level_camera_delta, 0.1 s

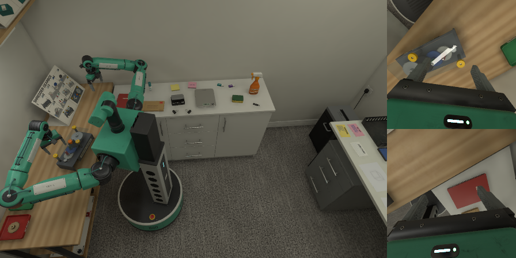R -750 1192 1362, -1 100 0, 28 0 96, 110. L -848 1185 775, -1 100 0, -73 0 -69, 90. Base. Camera 1406, 0 79 61, 100 0 0

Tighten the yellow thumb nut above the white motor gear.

R500500500 L528492503500500499501 B500500500
